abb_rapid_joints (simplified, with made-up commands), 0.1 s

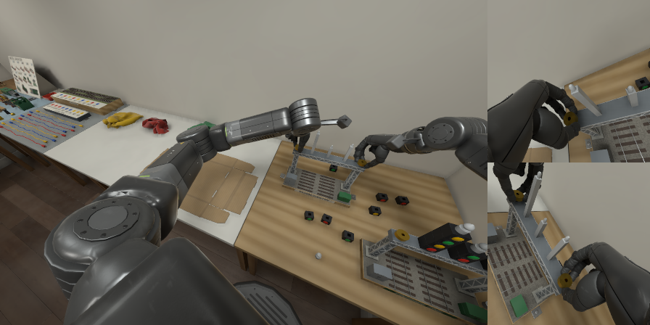R joints 93 16 -91 62 96 -50 -5, 628 7 166, -4 6 -100, 65 76 2, 14, tips 9 33 123, 25 63 125, 6 60 123, -10 40 63, -21 39 56. L joints 70 38 -60 101 35 -98 78, 570 210 167, 5 -4 -100, -87 -49 -2, 13, tips 18 -32 123, 25 -60 124, 2 -61 123, -10 -41 62, -21 -40 56. Torso joints 257. Base. Head 40 43. Camera 92 53 586, 50 47 -73, 64 -77 -5
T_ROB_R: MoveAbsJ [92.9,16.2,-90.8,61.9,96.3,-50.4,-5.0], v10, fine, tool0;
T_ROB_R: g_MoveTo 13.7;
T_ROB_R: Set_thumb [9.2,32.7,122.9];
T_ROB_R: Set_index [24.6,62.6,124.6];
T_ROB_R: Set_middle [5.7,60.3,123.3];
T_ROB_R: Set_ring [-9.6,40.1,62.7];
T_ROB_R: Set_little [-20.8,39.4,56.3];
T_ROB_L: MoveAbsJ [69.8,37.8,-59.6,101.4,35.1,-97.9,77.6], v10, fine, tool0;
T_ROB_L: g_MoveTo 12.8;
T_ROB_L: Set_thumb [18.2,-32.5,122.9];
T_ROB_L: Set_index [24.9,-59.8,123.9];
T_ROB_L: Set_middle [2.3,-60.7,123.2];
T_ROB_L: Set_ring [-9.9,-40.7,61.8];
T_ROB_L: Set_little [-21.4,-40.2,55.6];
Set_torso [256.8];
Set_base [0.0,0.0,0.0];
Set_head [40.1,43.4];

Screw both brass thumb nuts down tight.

T_ROB_R: MoveAbsJ [98.2,16.8,-100.5,70.3,81.7,-46.1,30.5], v400, fine, tool0;
T_ROB_R: g_MoveTo 0.0;
T_ROB_R: Set_thumb [19.2,48.7,117.9];
T_ROB_R: Set_index [22.6,55.6,122.6];
T_ROB_R: Set_middle [5.7,55.3,122.3];
T_ROB_R: Set_ring [-9.7,40.0,60.5];
T_ROB_R: Set_little [-20.4,40.1,54.9];
T_ROB_L: MoveAbsJ [69.0,43.7,-58.7,102.4,43.1,-83.6,60.3], v300, fine, tool0;
T_ROB_L: g_MoveTo 0.0;
T_ROB_L: Set_thumb [18.2,-61.5,109.9];
T_ROB_L: Set_index [20.9,-45.8,118.9];
T_ROB_L: Set_middle [5.2,-47.7,117.2];
T_ROB_L: Set_ring [-9.9,-41.0,59.3];
T_ROB_L: Set_little [-21.4,-41.2,53.6];
Set_torso [258.2];
Set_base [0.0,0.1,0.0];
Set_head [39.9,43.4];
